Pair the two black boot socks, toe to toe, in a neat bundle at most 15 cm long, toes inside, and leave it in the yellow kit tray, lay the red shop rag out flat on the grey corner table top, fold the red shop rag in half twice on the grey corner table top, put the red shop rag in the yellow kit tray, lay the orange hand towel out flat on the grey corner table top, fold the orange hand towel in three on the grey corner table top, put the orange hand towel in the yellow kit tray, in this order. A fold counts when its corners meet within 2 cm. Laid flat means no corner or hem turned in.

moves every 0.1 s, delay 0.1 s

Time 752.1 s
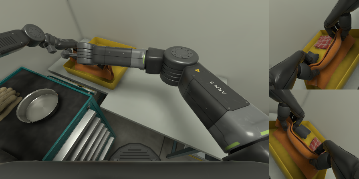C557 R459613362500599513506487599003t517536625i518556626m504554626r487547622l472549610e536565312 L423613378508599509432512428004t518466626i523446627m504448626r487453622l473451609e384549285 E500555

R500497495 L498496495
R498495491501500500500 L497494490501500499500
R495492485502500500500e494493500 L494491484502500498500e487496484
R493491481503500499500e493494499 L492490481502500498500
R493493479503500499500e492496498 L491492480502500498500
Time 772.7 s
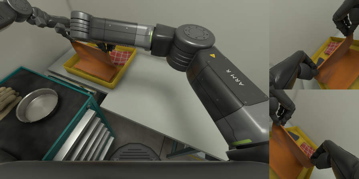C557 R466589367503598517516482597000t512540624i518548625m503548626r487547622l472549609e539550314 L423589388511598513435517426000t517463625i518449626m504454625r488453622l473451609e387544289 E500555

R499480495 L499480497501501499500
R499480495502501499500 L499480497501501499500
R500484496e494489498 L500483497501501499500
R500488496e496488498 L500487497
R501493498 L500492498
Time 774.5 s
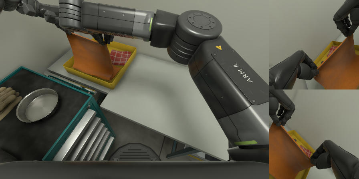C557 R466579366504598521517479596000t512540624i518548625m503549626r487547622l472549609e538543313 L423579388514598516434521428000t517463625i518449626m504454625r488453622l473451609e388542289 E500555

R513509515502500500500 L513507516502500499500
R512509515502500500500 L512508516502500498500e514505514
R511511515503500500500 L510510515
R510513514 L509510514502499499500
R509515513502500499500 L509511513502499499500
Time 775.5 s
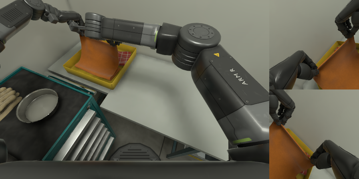C557 R475593382505596527517473595000t512540624i518548625m503549626r487547622l472549609e543552315 L432590403518596520435527429000t517463625i518449626m504454625r488453622l473451609e401550301 E500555

R506514508502500500500e499506500 L506507508502500499500
R505514507502500500500 L505507508502499499500
R504511506502500500500 L505506506
R504508504502500500500e497510500 L504503504501500499500
Re498508500
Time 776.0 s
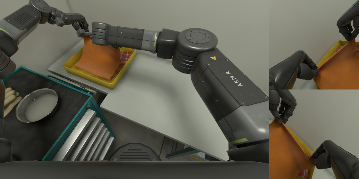C557 R477599386506595529517470594000t512540624i518548625m503549626r487547622l472549609e543554315 L434594407520595523436530430000t517463625i518449626m504454625r488453622l473451609e405553304 E500555

hold
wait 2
R501499499
hold
R501497497 L500497497
R499493493499500500500 L499494494
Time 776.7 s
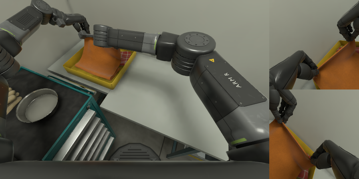C557 R477600386506595530517469594000t512540624i518548625m503549626r487547622l472549609e543556315 L434595408521595523436531430000t517463625i518449626m504454625r488453622l473451609e406553304 E500555

R497487489 L497489489499500501500
R495481484498500501500 L495485484
R495478481498500501500 L494483481498500502500
R495476480497500501500 L494482480498500502500
R494478481 L494482480498500502500e484483488
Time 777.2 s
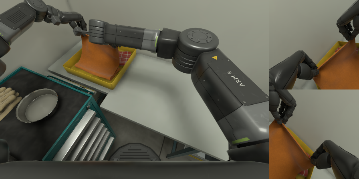C557 R475594381505596528517471594000t512540624i518548625m503549626r487547622l472549609e543553315 L432590403519596521435529430000t517463625i518449626m504454625r488453622l473451609e400550300 E500555

R494477482498500500500 L494482480498500502500e484485486
R494478481497500500500 L494482481498500502500e486487487
R494478480 L493483480e486491486
R493477479498500501500 L492481480499500501500
R492479479e492485498 L492481479498500501500
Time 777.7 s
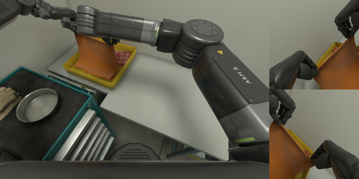C557 R472584373505597524517475595000t512540624i518548625m503549626r487547622l472549609e542547314 L429583394517597518434525429000t517463625i518449626m504454625r488453622l473451609e392543293 E500555

R492480479498500500500e492479496 L492481479e487492484
R492480479e491478495 L492481479499500501500e488489486
R491478479498500500500e491478494 L491479479499500501500e488487484
R492481478e490479494 L492483478
R492480479498500501500e493478493 L492483479499500501500
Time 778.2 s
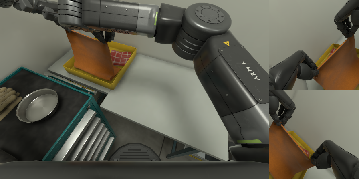C557 R467575363504597522517478596000t512540624i518548625m503549626r487547622l472549609e540539313 L424574385515597517434523428000t517463625i518449626m504454625r488453622l473451609e385539285 E500555

R492481480e492480493 L492482479499500502500
R492483481498499501500e492481493 L492483480498499502500
R493485482498499500500e491483493 L492484480498499502500
R494487483498499500500e492487494 L492487481498499501500
R494490483498499500500e492489494 L492490482498499501500
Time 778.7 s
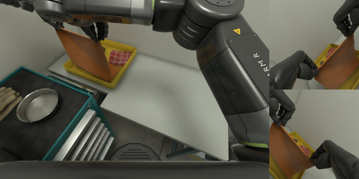C557 R463567354503598519517480597000t512540624i518548625m503549626r487547622l472549609e537529310 L420567376513598515434519427000t517463625i518449626m504454625r488453622l473451609e380536278 E500555

R494494484e493492495 L493494484
R495500486e493495496 L495500486
R496506490499500500500e494501498 L496505490
R498510494 L498509493
R500512496 L499512497
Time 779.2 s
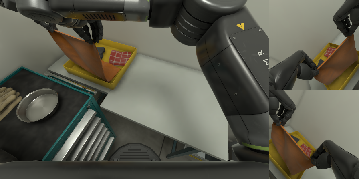C557 R460566348503598518516482597000t512540624i518548625m503549626r487547622l472549609e534526308 L416566369512598513435518426000t517463625i518449626m504454625r488453622l473451609e377536272 E500555

R501513498 L501513498
R502512499 L501511499
R502509499 L501509499
R502506499 L501505499
R501502499
